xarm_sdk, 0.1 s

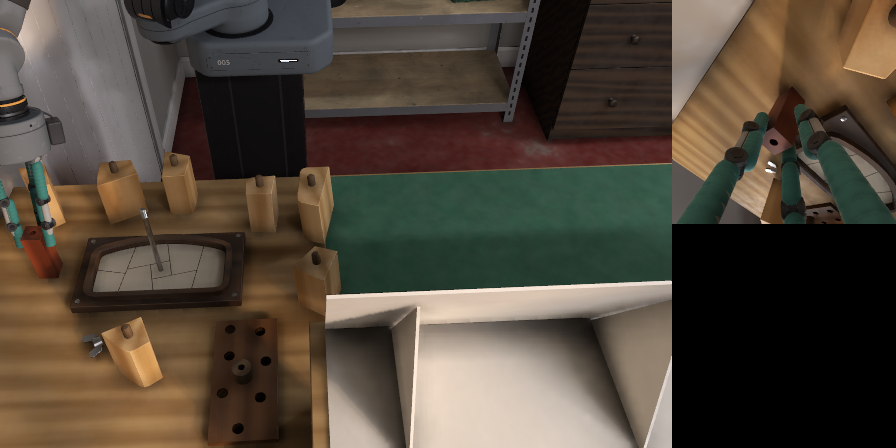R 585 -297 930, 34 1 -94, -94 0 -34, 37. Base. Camera 1332 154 1718, -69 3 -73, 4 100 -1
arm.set_servo_cartesian([585.2, -296.9, 929.9, -160.4, 0.3, -89.7])
arm.set_gripper_position(244)
base.move(0.0, 0.0, 0.0)

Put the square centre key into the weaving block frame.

arm.set_servo_cartesian([585.2, -296.4, 940.9, -160.4, 0.3, -89.7])
arm.set_gripper_position(0)
base.move(0.0, 0.2, 0.0)
